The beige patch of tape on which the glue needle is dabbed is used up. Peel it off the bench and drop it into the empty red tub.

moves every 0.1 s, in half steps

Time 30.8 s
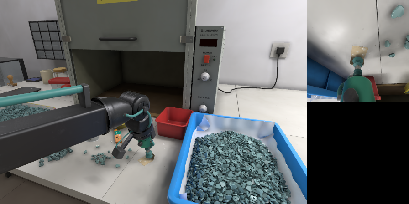C522 R499594361519597517412510546040e473545335

R511502487
R510502490
R511502487
R513502486500500500500
R514500483
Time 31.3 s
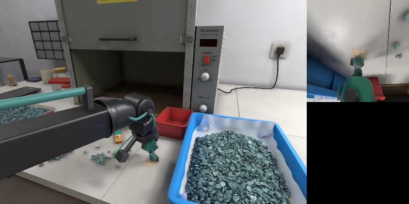C522 R502594358519597517412510546040e476545332

R517500481
R516496484
R508490493
R502478499496500505500
R500470500493500508500
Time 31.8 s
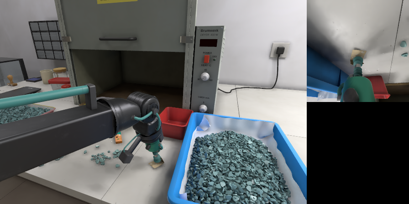C522 R505591355518597516412509546040e479543330

R500480500
R500492500498500501500
hold
R500500500
hold
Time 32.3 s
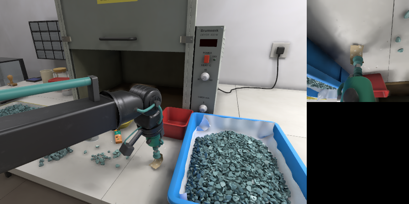C522 R505588355516598513412508546040e480540331

hold
hold
hold
hold
hold
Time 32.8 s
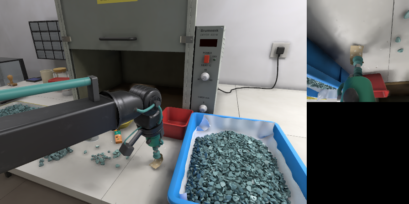C522 R505588355516598514412508546040e480540331

R483496514500498516500
R464492527502498533500
R461496533503498537500
R462502530502498536500
R479510523501498522500
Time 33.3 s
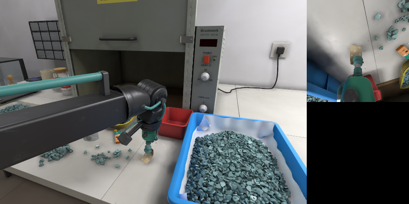C522 R498588361494599515411488545040e484539336

R501518513
R508518507
R507516505
R506512503
R506510503
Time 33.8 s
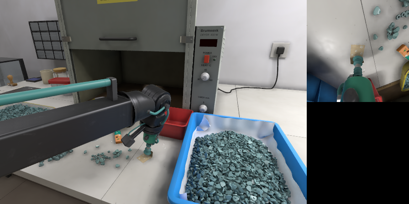C522 R498592364487598515412482544040e486543339

R504508503
R501506502
R500504500
hold
hold
